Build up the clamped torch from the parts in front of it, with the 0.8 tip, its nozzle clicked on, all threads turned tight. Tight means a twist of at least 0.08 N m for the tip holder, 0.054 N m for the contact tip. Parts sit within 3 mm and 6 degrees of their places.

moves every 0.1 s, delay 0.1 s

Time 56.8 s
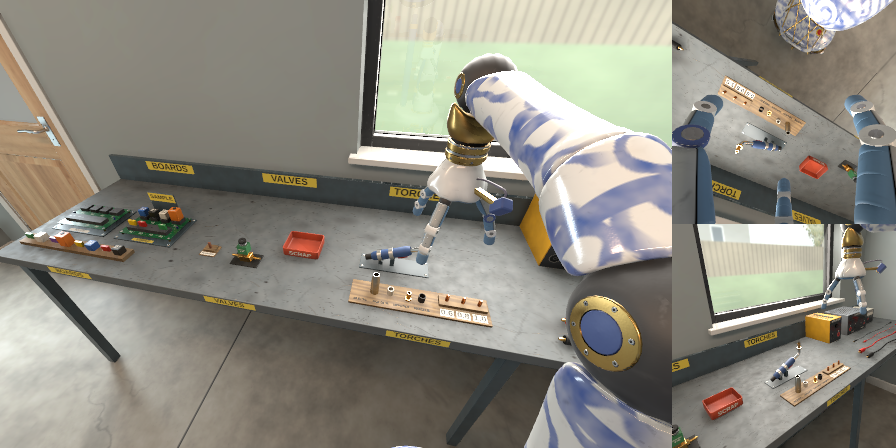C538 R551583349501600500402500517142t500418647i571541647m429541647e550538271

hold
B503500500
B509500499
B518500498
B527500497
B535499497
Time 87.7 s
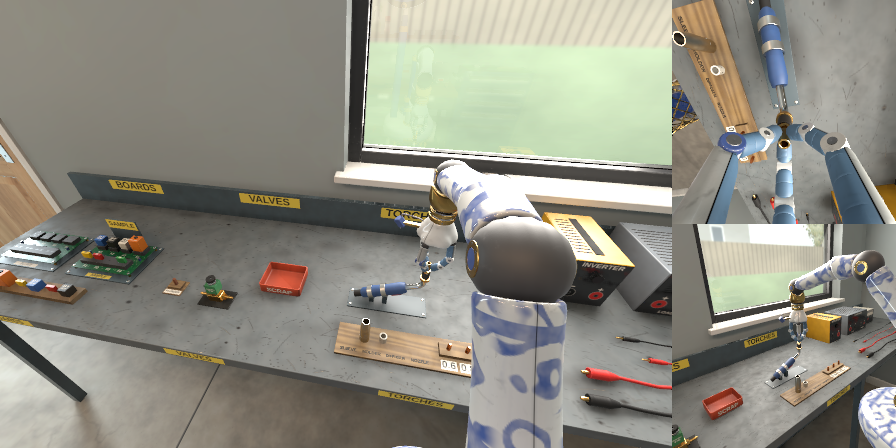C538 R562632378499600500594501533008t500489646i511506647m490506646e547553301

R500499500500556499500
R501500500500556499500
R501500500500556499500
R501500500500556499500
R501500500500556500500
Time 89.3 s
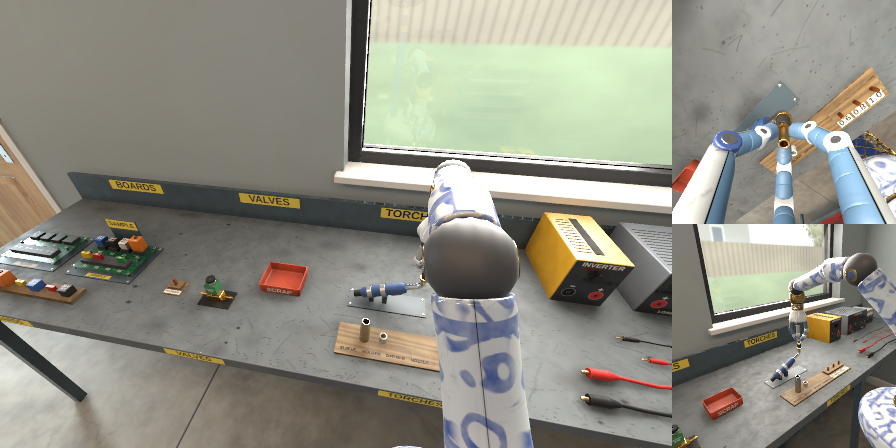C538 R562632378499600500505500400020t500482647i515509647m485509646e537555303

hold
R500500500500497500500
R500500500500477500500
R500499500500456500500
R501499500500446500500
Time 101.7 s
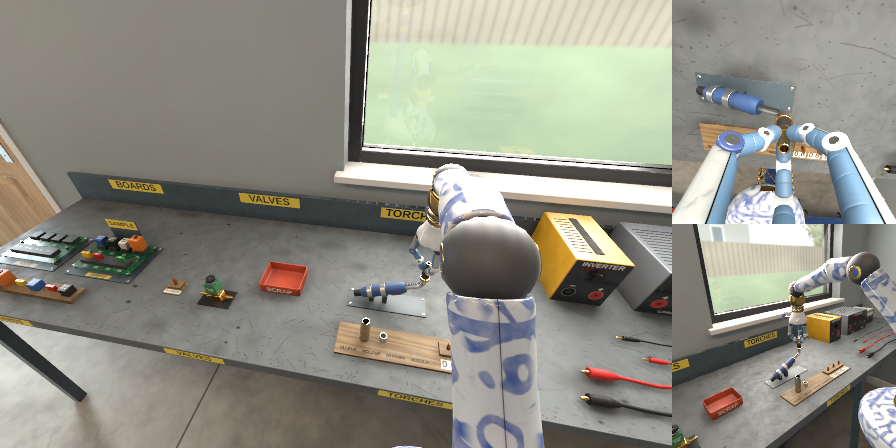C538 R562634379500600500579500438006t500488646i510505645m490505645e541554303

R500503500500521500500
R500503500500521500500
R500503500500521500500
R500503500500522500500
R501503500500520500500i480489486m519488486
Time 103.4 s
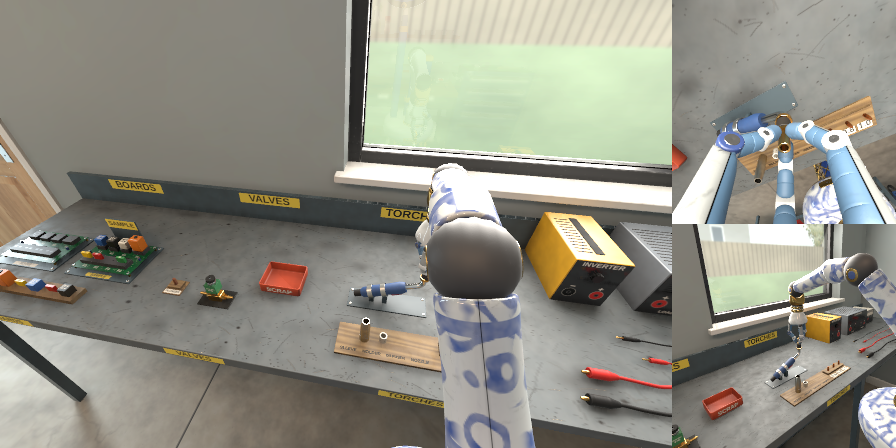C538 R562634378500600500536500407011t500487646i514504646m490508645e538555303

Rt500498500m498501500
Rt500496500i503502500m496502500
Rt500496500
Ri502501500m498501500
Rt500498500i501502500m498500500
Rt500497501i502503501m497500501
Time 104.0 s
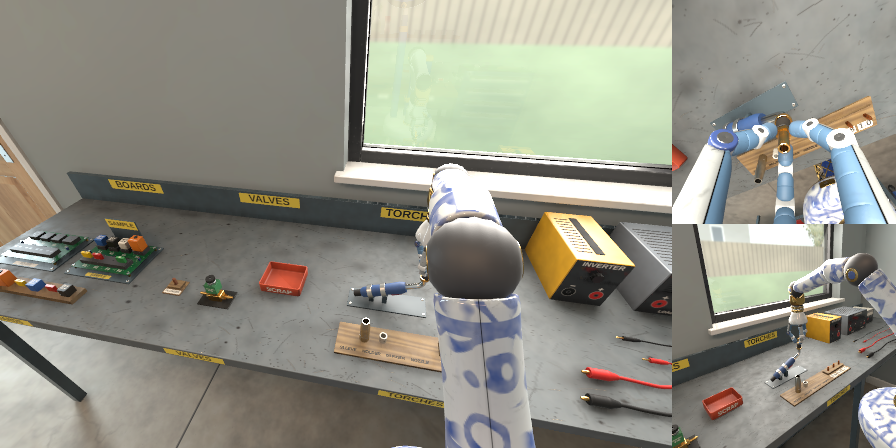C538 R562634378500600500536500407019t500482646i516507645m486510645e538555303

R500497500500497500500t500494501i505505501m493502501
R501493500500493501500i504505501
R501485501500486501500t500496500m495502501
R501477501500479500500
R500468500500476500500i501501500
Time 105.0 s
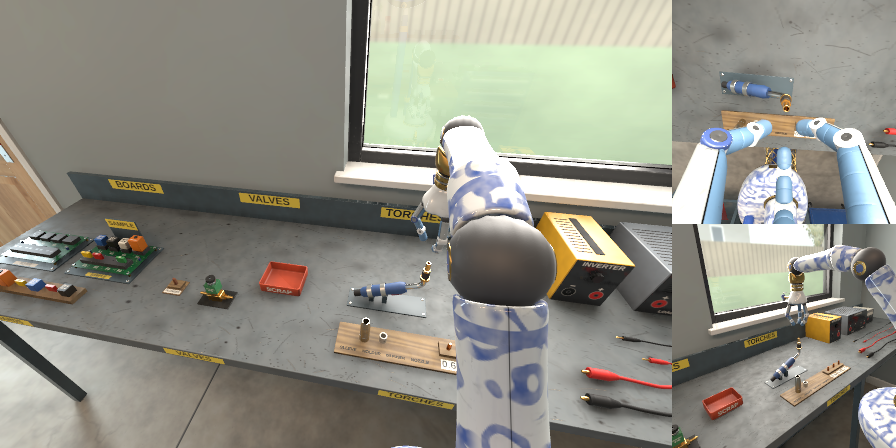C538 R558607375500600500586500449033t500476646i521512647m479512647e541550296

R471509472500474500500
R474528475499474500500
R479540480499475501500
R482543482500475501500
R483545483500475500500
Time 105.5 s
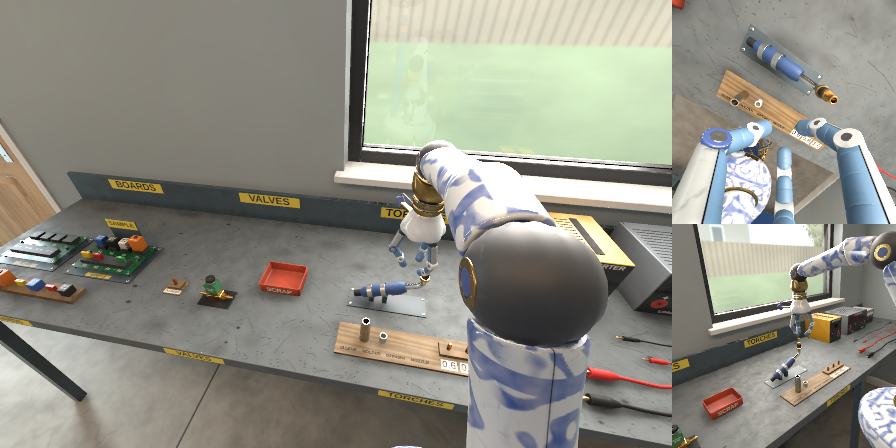C538 R545622363500600500600500495033t500476646i521512647m479512647e539543285

R483545484500475500500
R483545484500475500500
R484544483500475501500
R485541485500475501500
R488538487500475501500
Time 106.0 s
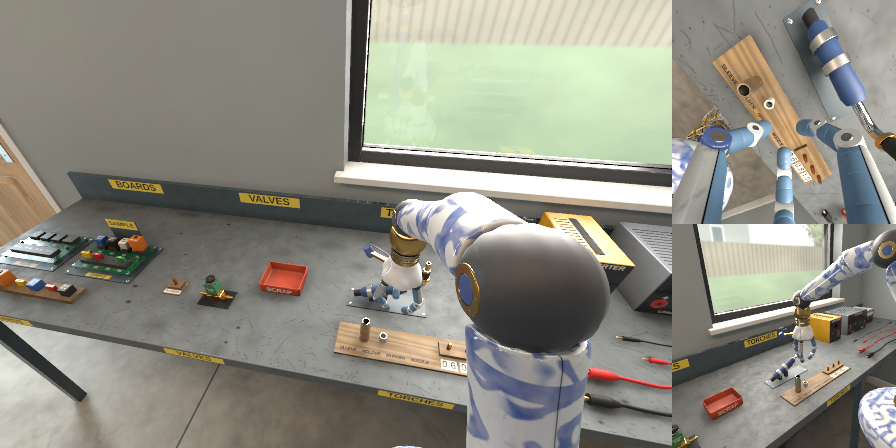C538 R536648354500600500589500546033t500476646i521512647m479512647e537543285

R490532490500475500500
R492526493500476500500
R495520495500480501500
R498515497500486501500
R499509499500492500500
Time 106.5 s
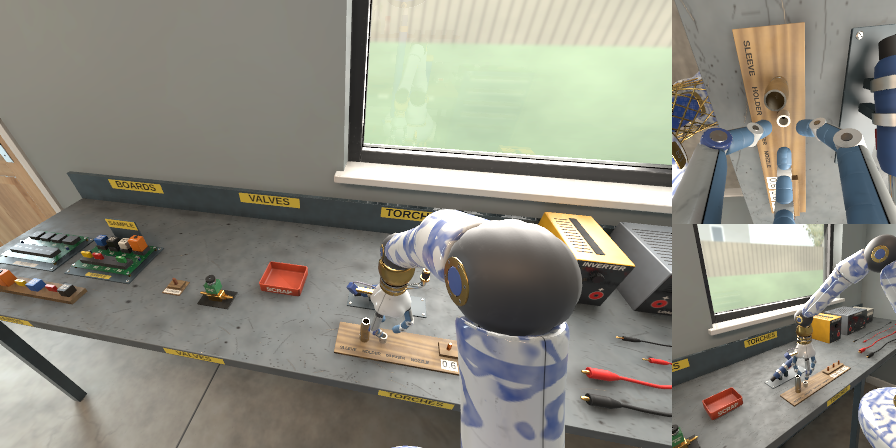C538 R533659351500600500568500573033t500476646i521512647m479512647e537546290

R500505500
hold
hold
R500500500
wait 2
R500504499
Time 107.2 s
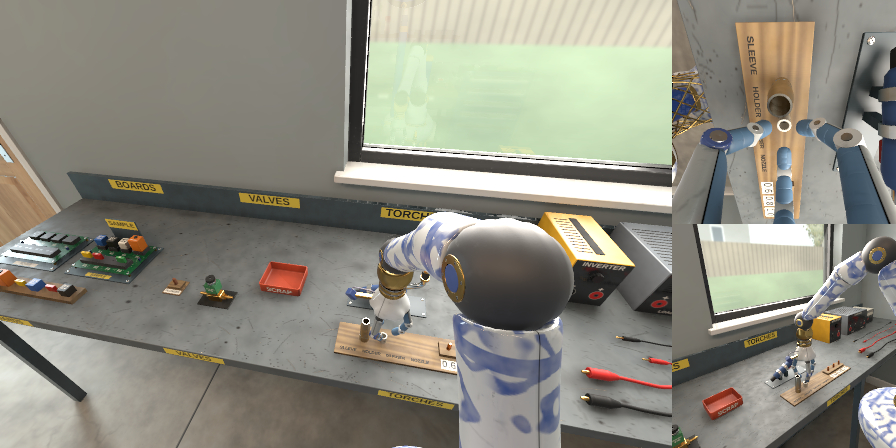C538 R533661351500600500566500575033t500476646i521512647m479512647e537546290

R500508499
R499512500
R499513500
R499511500
R500509500
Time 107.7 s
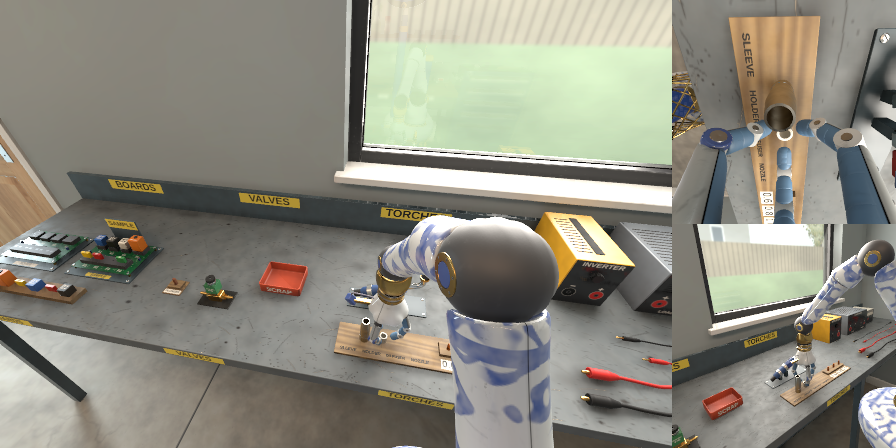C538 R532667351500600500566500575033t500476646i521512647m479512647e537548294

R500506500
R500503500
R500501500
hold
Rt500503500i498499500m503498500
Rt500505500i496498500m504497500
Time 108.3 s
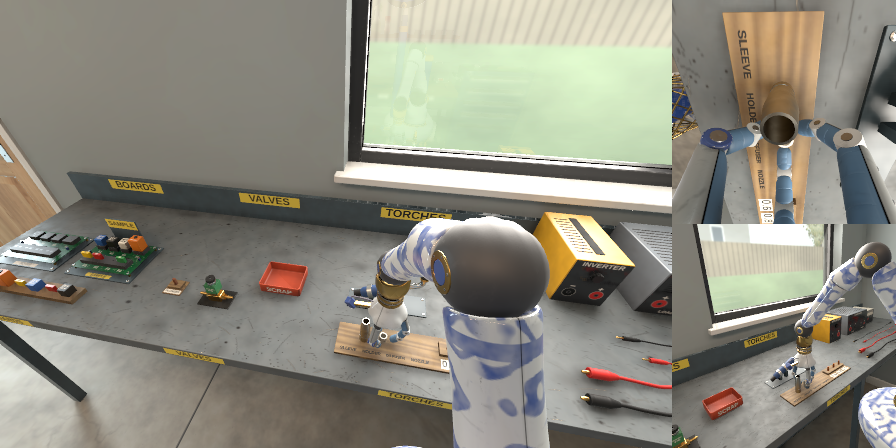C538 R532669351500600500566500575032t500476646i521512647m480512647e536549295

Rm505497500
Rt500505500i496498500m505497500
Rt500505500i496497500m505497500
Rt500505500i496497500m505497500
Rt500505500i496497500m505497500
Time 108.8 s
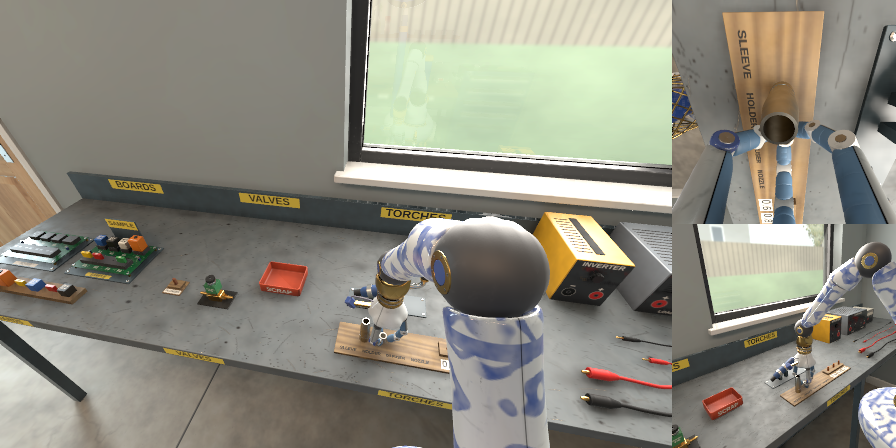C538 R532669351500600500566500575018t500484647i516509647m486508647e536549295

Rt500501500i498499499m503499499
Rt500504498i494497497m506496496
Rt500507496i490494494m510494493
Rt500509495i489494494m511494493
R500497500500498500500
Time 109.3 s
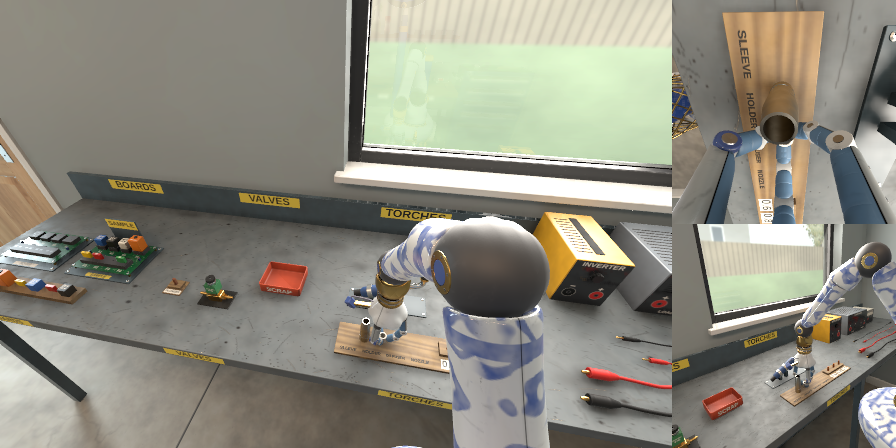C538 R532669351500600500566500575015t500485646i515508646m488507646e536549295

R500493500500495500500
R500488500500492500500m510494495
R500484501500490500500
R502478502500489500500
R504471503500489500500
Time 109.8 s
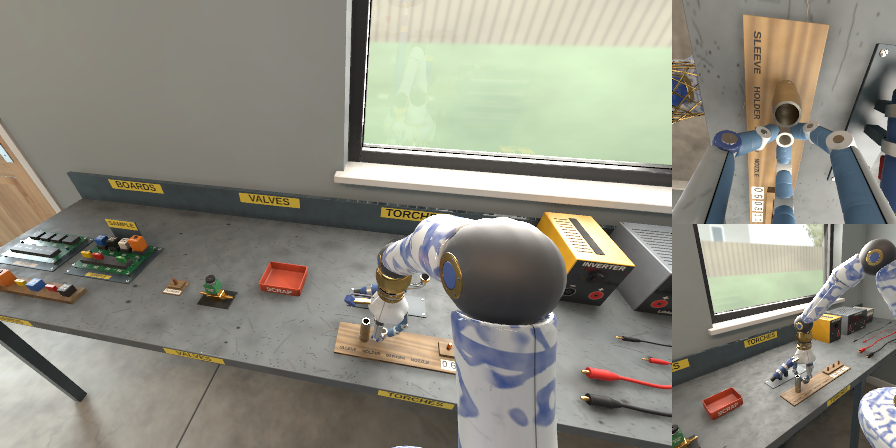C538 R533661351500600500554500584015t500485646i514509646m487507646e538546291

R507465506500489500500
R511462510500489500500
R516462516500489501500
R521463520499489500500
R525465524499489500500
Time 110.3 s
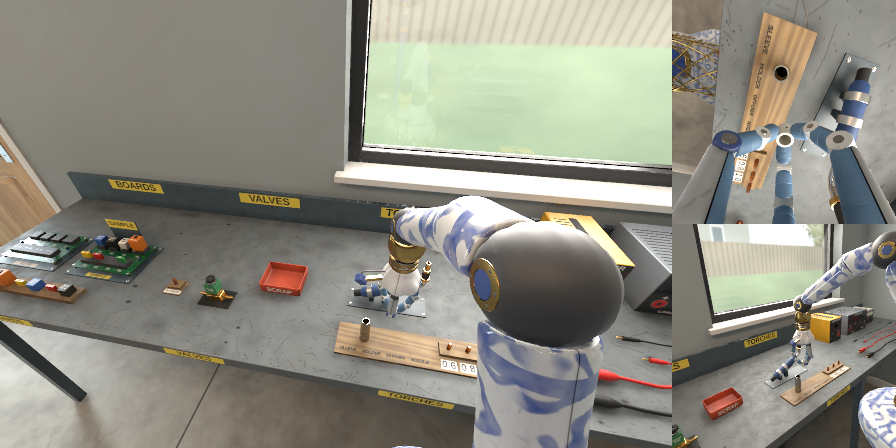C538 R540641358500600500535500594015t500485646i514509646m487507646e542543286

R527468526500489500500
R528469526500489500500
R527470525500489500500
R525472524500489500500
R523476523500489500500i490493495
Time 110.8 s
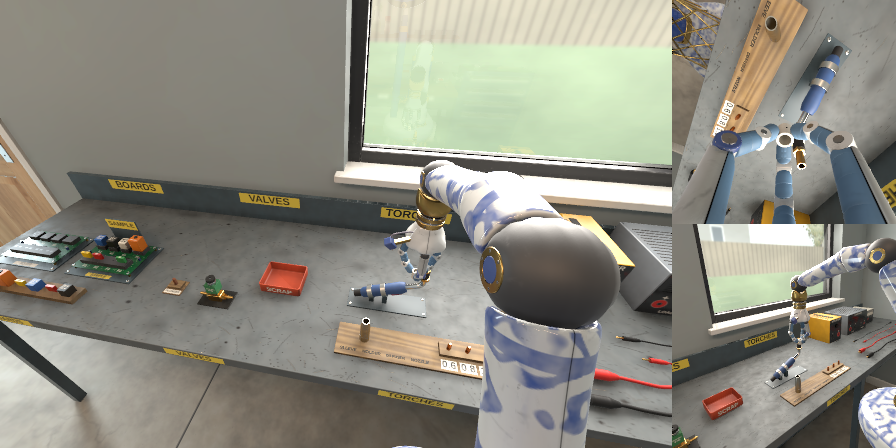C538 R555623372499600500513500599015t500485646i514509646m487507646e547547292

R521485520500489500500
R518494516501489500500
R511502511501490499500
R505507506500491499500
R502508502500494500500
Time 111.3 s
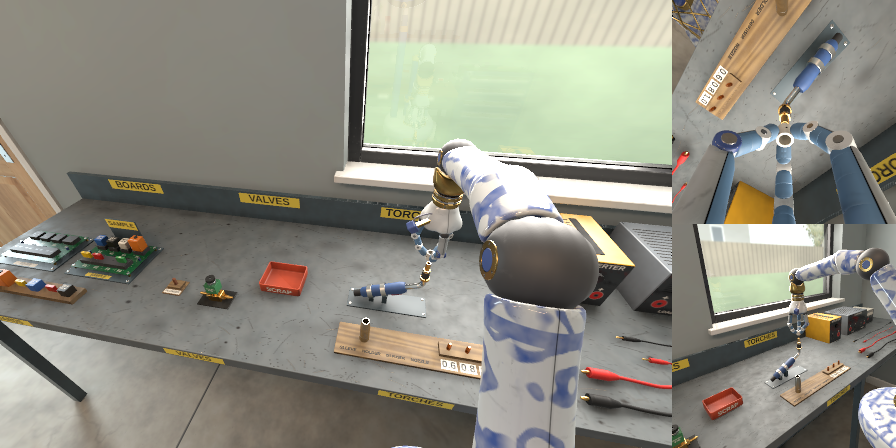C538 R562622378500600500496500600015t500485646i514508646m487507646e551552299

R501505501
hold
hold
R500500499m511495495
hold
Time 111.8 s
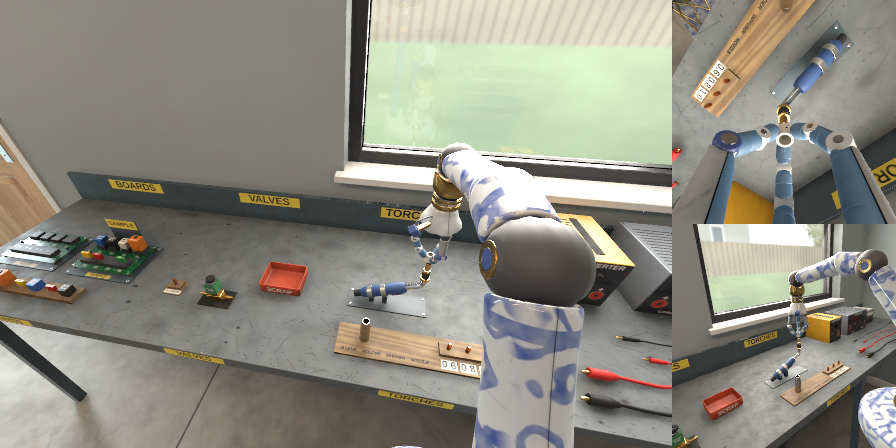C538 R562623378500600500494500600015t500485646i514508646m487507646e551552299

hold
hold
R500501500
R501503500500500499500
R501505499
R500506499
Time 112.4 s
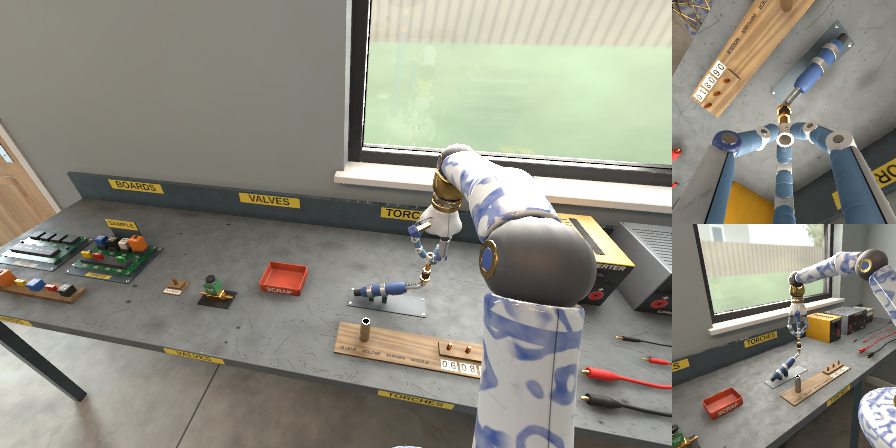C538 R562624378500600500494500600015t500485646i515508646m488507647e551552299

R500505500
R500505500
R500506500
R500506500
R500505500
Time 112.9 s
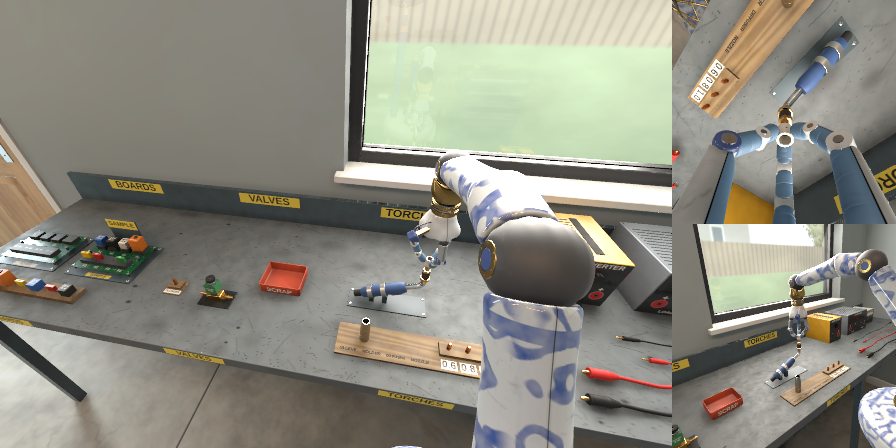C538 R562628378500600500494500600015t500485646i515508646m488507647e551552300

R500505500
R500505500
R500506500
R500505500
R500504500
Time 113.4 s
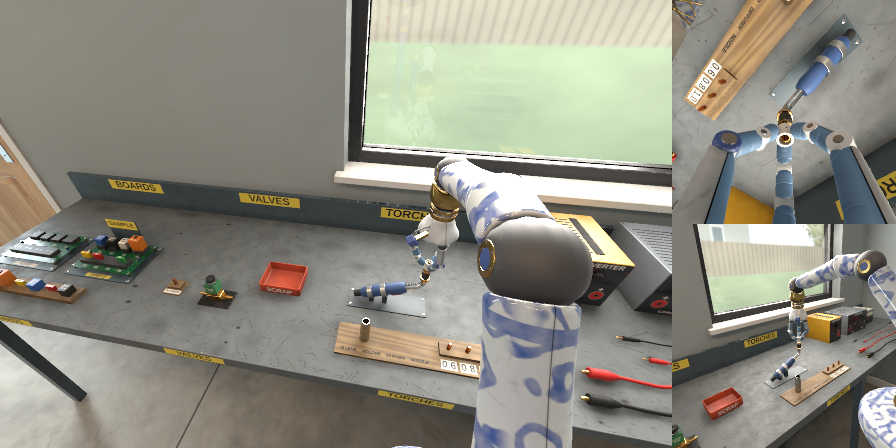C538 R562630378500600500494500600015t500485646i515508646m488507647e551553300

R500504499
R500504499
R500500500
hold
hold
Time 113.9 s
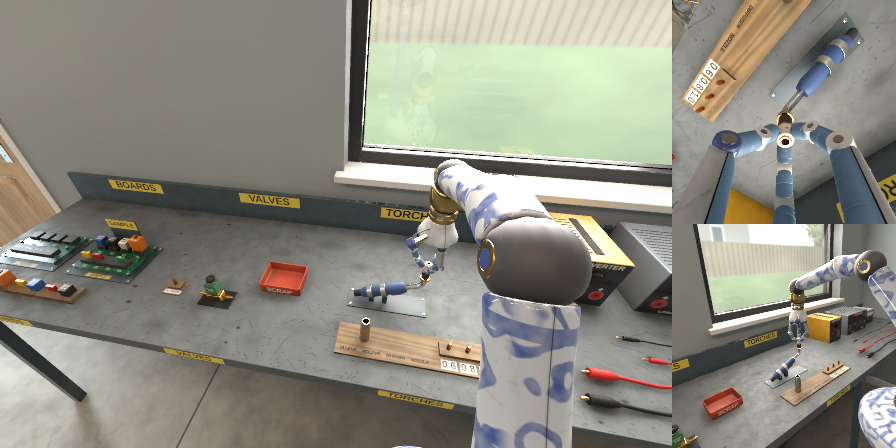C538 R562631378500600500494500600015t500485646i515508646m488508647e551553300

hold
Rt500507497i490493494m510493494
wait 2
Rt500503499i495497498m505498498
Rt500500499i500500501m500501500
Rt500499499i501501500m499501500
Rt500499500i501501500m499501500
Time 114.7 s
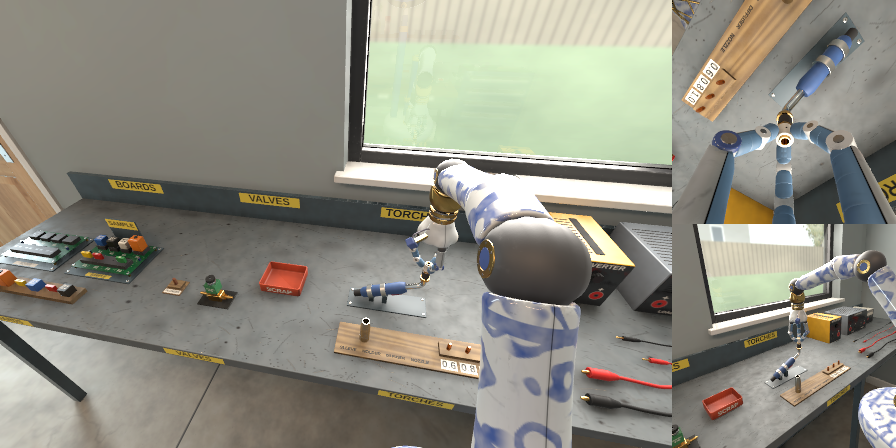C538 R562631378500600500494500600017t500484646i516509647m486508647e551553300

Rt500498500i502501500m498501500
Rt500497500i503502500m497502500
Rt500494500i505503500m494504500
Ri503502500
Rm496502500
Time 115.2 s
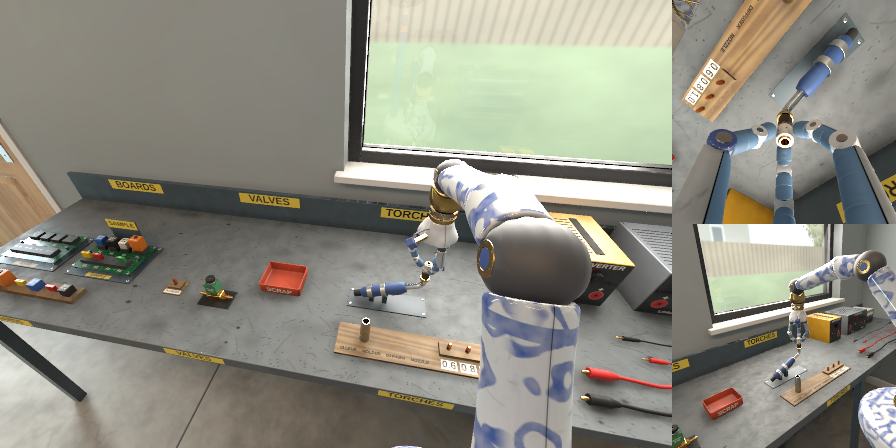C538 R562631378500600500494500600028t500478646i520511647m481511647e551553300

hold
R501496500500496500500t500499501
R501491499500490500500m501500500
R501485498500482500500i499499500
R502480496500475500500t500504499i494497498m506497498
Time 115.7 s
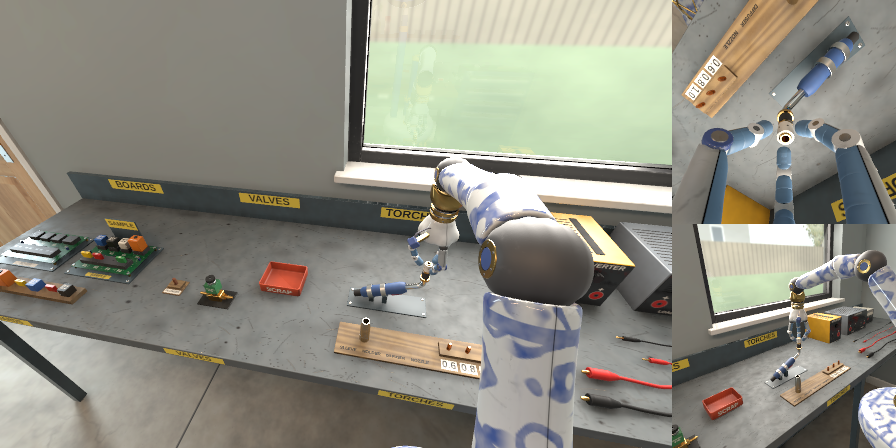C538 R562628378501600500479500598030t500476647i520512647m480512647e552552299

R507484488500471500500t500503500i498499500m502498500
R514495477500471501500t500503499i497498499m503498499
R518509470499471501500t500506498i494497498m506496498
R519522469499470500500t500501500i499499500m501499500
R519529469500470500500t500504499i496498498m504498498
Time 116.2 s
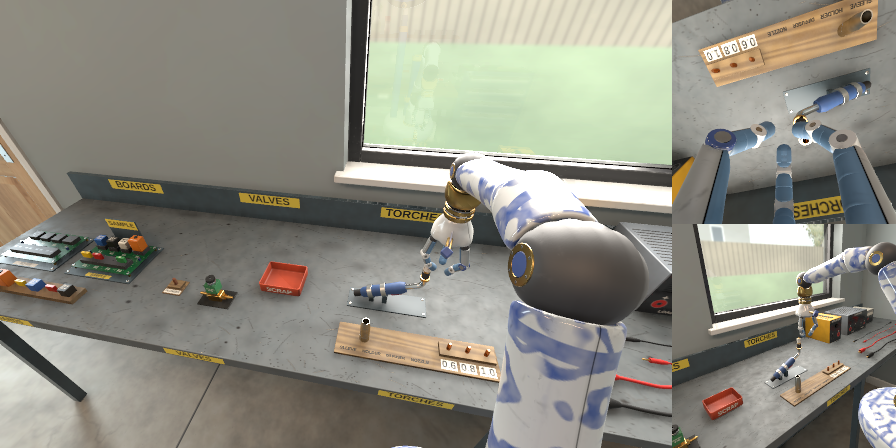C538 R568627368500600500436500576018t500482645i514508645m486508645e556546289

R519531468500470500500t500498502i503502502m497502502
R519530467500470500500t500498501
R519531468499470500500t500498501
R518529470500470500500
R516528474500470500500
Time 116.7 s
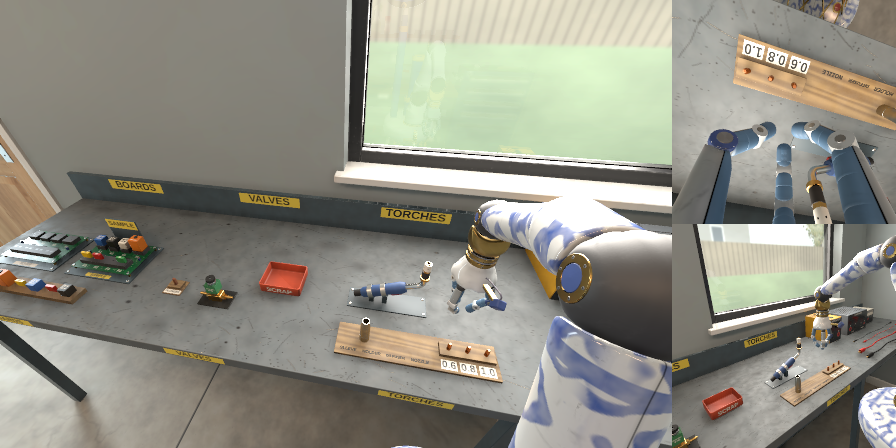C538 R579646349500600500403500525022t500481647i516510647m484510647e560543282

R512524479500470500500
R509522484499470500500
R506518490500472500500
R504514494500475500500
R502509497500482500500
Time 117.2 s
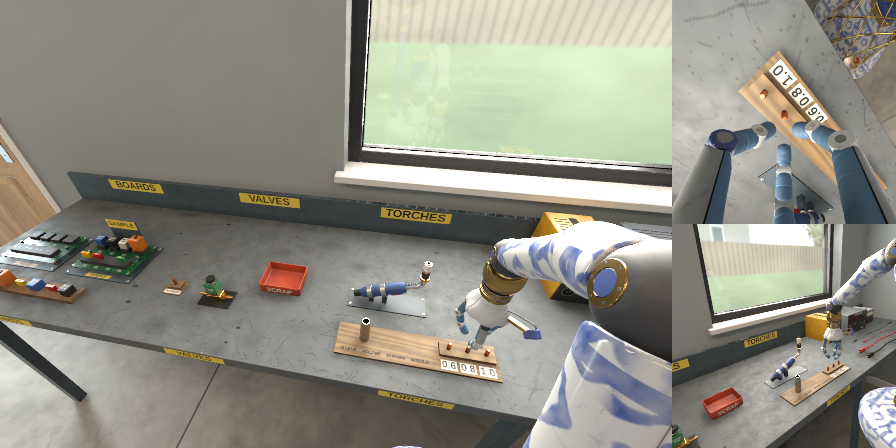C538 R584656342500600500403500477023t500481647i517510647m484510647e566544281

R500505499500492500500
hold
R500501500
hold
hold
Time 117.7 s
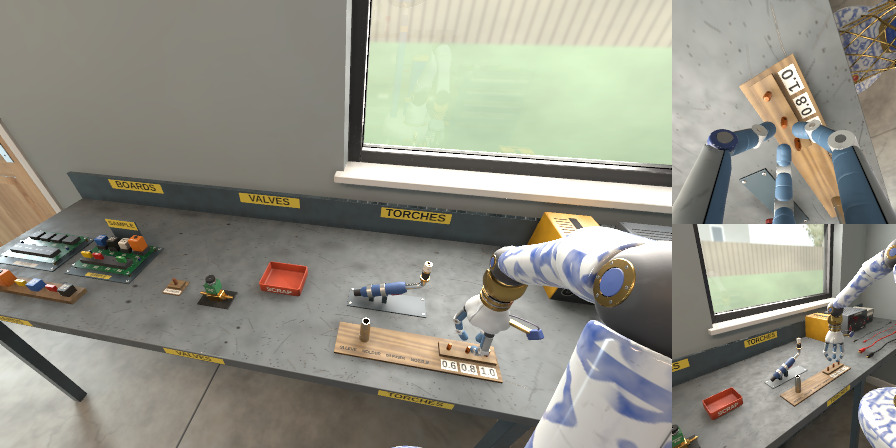C538 R584658341500600500406500465023t500481647i517510647m484510647e566545281

R500500500
R500504500
R500509500
R500513500
R499514500
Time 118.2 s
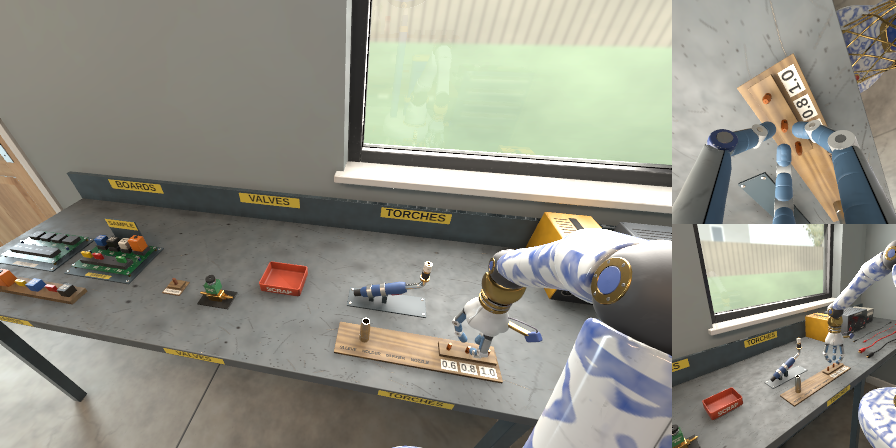C538 R584663341500600500406500466023t500481647i517510647m484510647e568546283

R499513499
R500510499
R500507499
R500504500
hold
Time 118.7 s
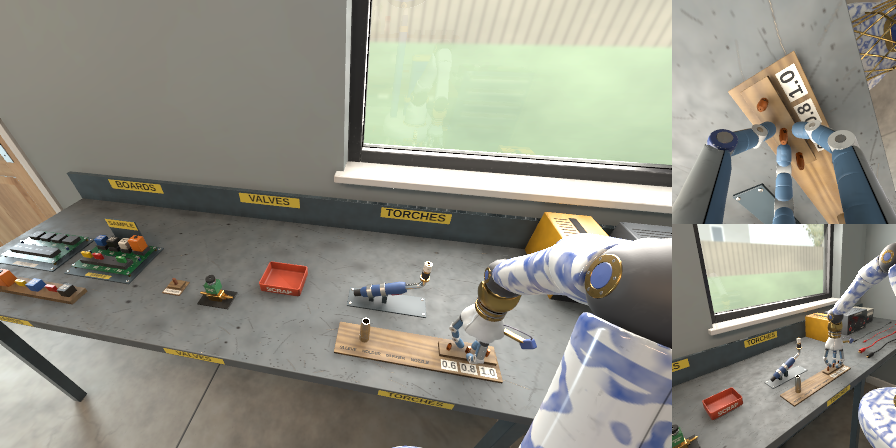C538 R584667341500600500406500466023t500481647i517510647m484510647e569548286

hold
Rt500503500i497498500m503498500
R500500500t500505500i495497500m505497500
Rt500505500
Rt500505500i495497500m505497500
Rt500505500i495497500m505497500
Rt500505500i495497500m505497500
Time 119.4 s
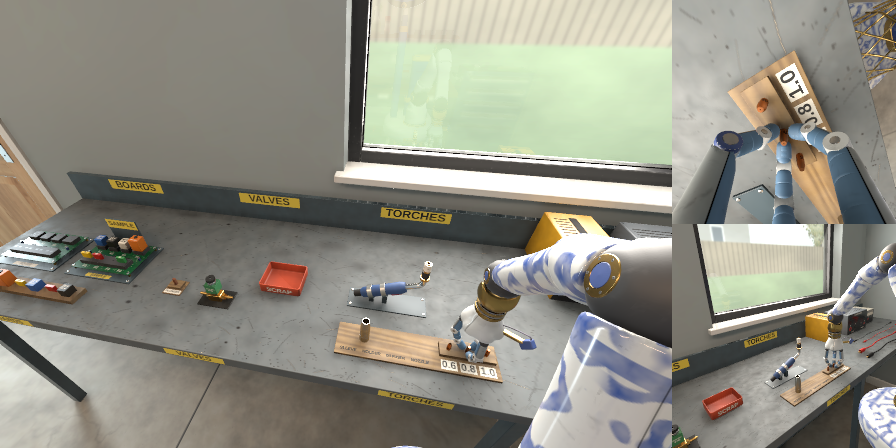C538 R584667341500600500406500466009t500487647i511506647m489506647e569548286

Rt500505500i495497500m505497500
Rt500503498i495497497m505497497
Rt500506496i491495494m509495494
Rt500509494i488493491m512493491
hold
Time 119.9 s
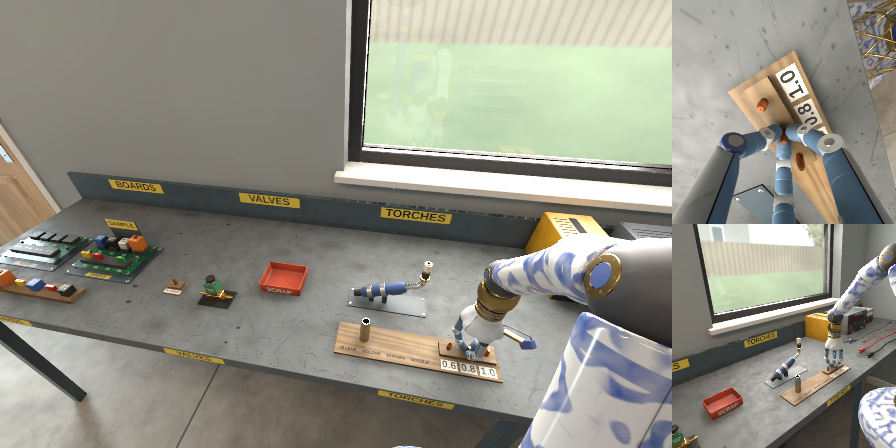C538 R584667341500600500406500466006t500489647i509505647m491505647e569548286

R500497500500498500500i489494493m511494493
R500493501500495500500t500508496
R499489502500493500500
R498485504500491500500
R495480508500489500500
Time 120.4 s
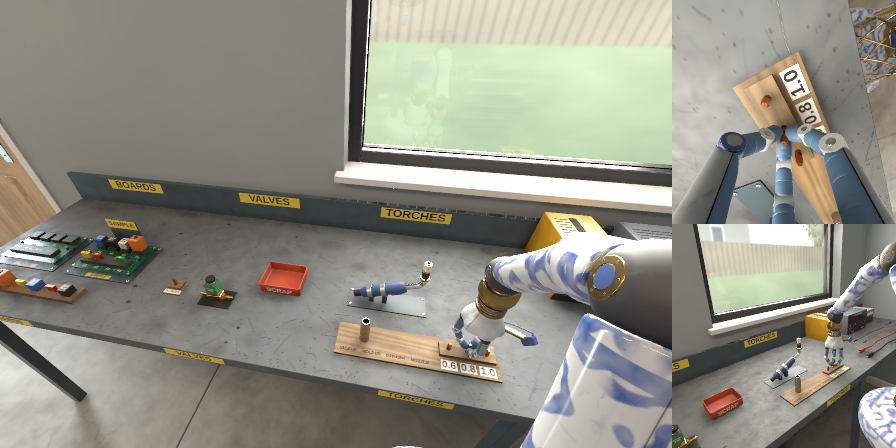C538 R584663342500600500409500458005t500489646i509505646m491505646e568547284

R492476513500489500500
R489472518500489500500
R487469522500490500500
R485466526500490500500
R484465528500489501500
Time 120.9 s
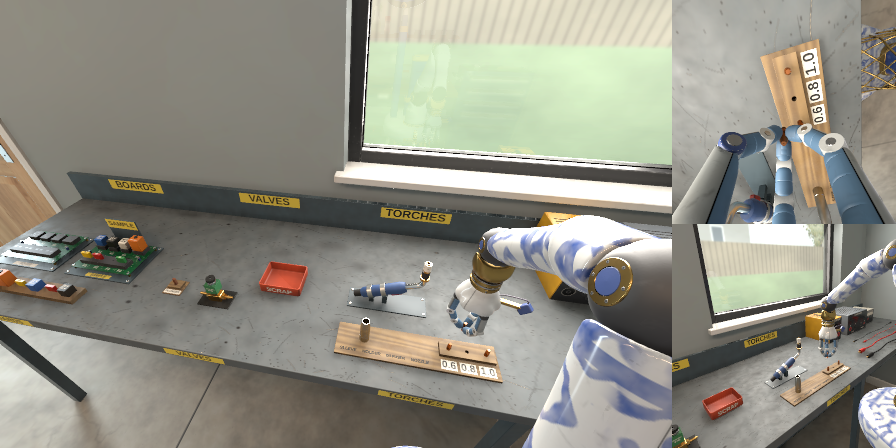C538 R578649351501600500419500441005t500489646i509505646m491505646e565545283

R483466528500489501500
R483465528500489500500
R483466528500490500500
R483466528501490500500
R484469527501489500500
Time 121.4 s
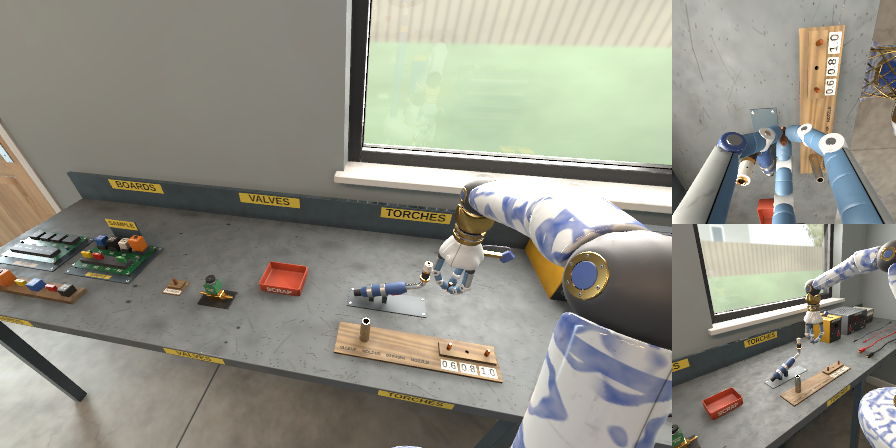C538 R569630366500600500433500426005t500489646i509505646m491505646e563548289

R486474524500489500500
R488482521500490500500
R489490519500490501500
R492499513500490500500
R496507507500491500500
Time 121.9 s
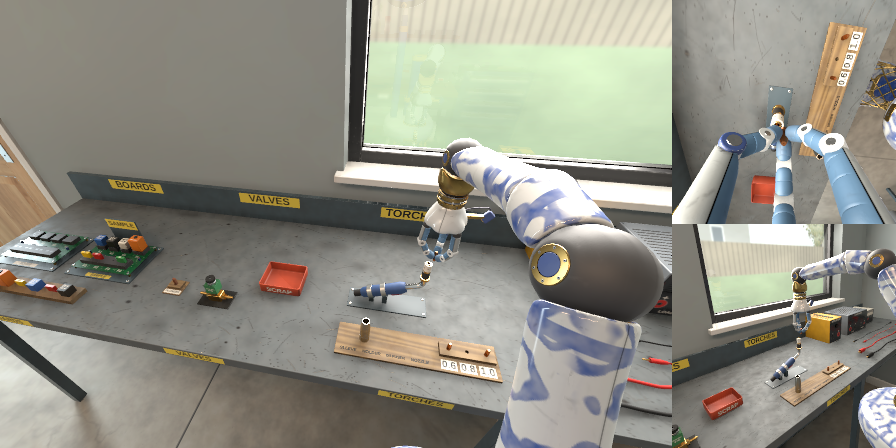C538 R562619377500600500449500414005t500489646i509505646m491505646e563553298

R498507502501494500500
R500505500
hold
hold
hold
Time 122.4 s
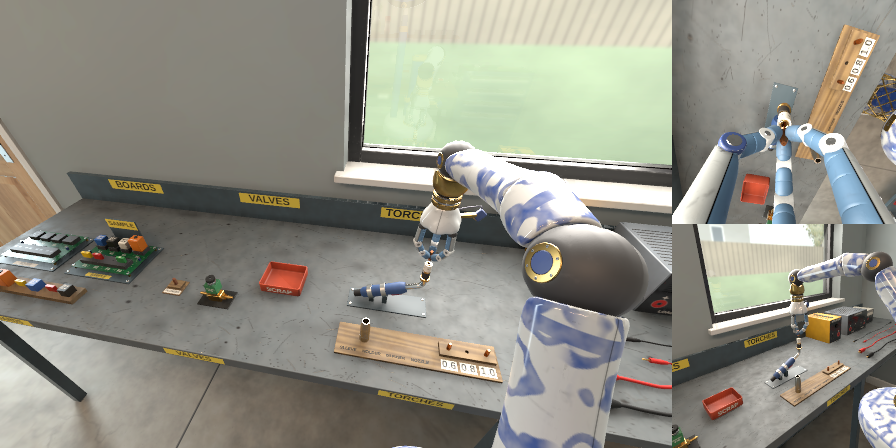C538 R562622378500600501455501411005t500489646i509505646m491505646e563553298

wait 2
R500501500
R500504500499500501500
R500505500i490493494m510494494
R501505500
R500505499
R500505499
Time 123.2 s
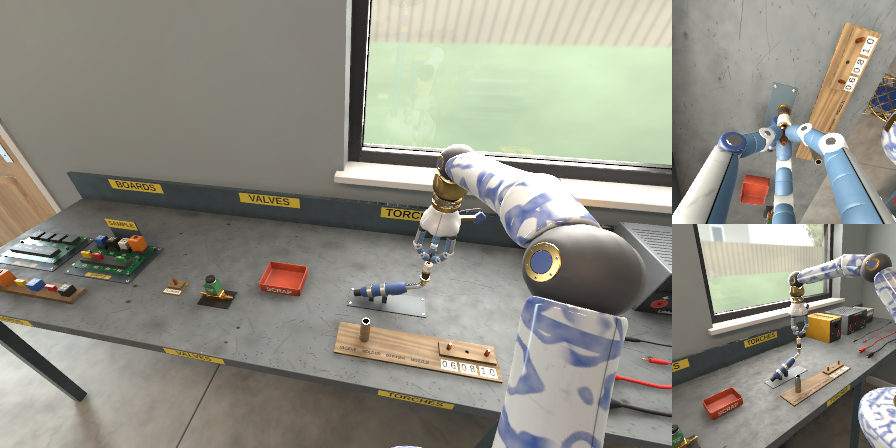C538 R562624378500600500455499411005t500489646i509505646m491505646e564554299

R500504500
R500503500
R500500500
hold
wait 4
R500500500500523500500
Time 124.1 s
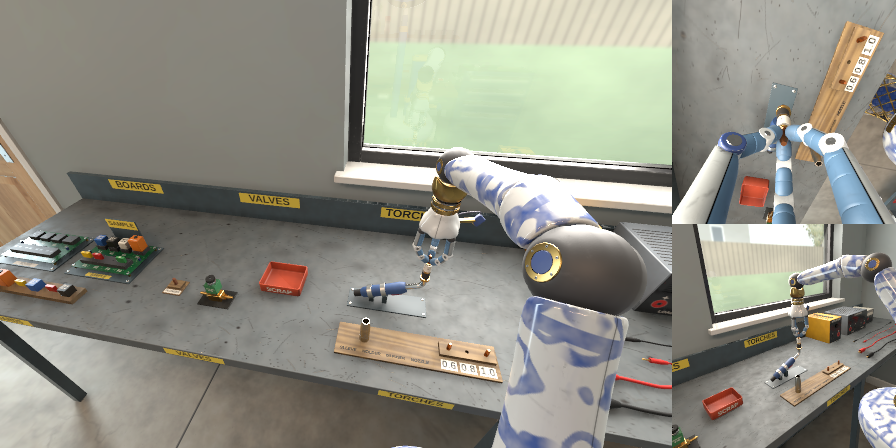C538 R562625378500600500455500411005t500489646i509505646m491505646e564554299

R500500500500546499500
R500500500499555499500
R500500500499555500500i490494494m509494495
R501500500500555500500
R501500500500555499500m508494495
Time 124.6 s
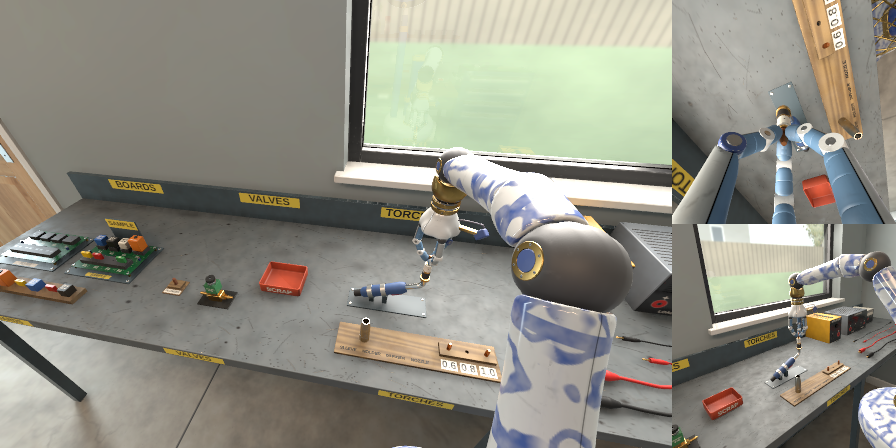C538 R562625378499600500401499485005t500489646i509505646m491505647e559553299

R500500500499555499500t500507496
R500500500499555499500
R500500500500555499500
R500500500500555499500
R500500500500556500500
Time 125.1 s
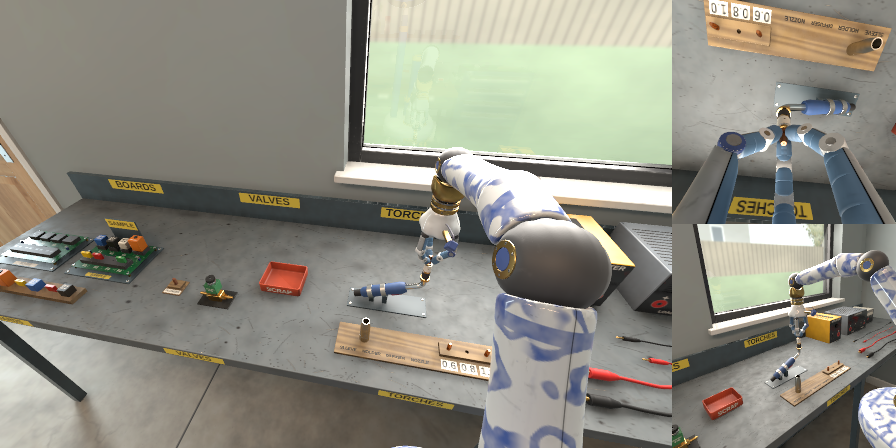C538 R562625378500600500429500570005t500489646i509505646m491505646e554552299

R500501500500555500500
R500500499500555499500
R500500499499555499500
R500500500500555500500
R500500500500555499500
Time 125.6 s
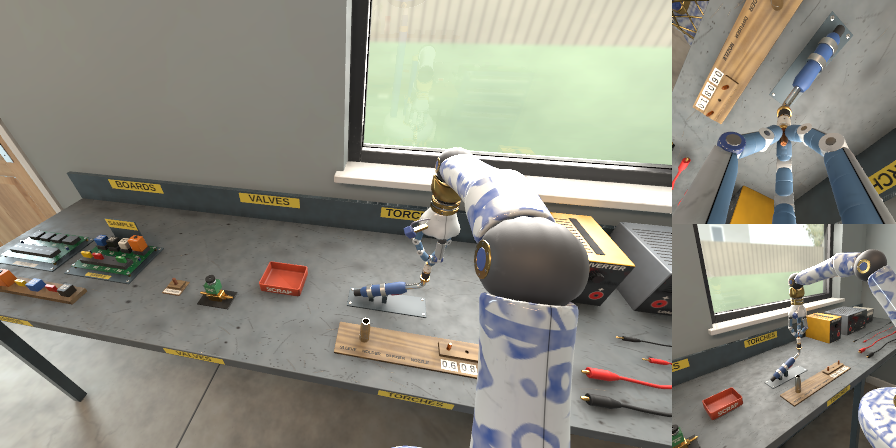C538 R562625378500600499524501597005t500489646i509505646m491505646e549552300

R500500499500555499500i491495495m508493495
R500500500500555499500
R500500500500555499500
R500500500500555499500
R500500500500555499500
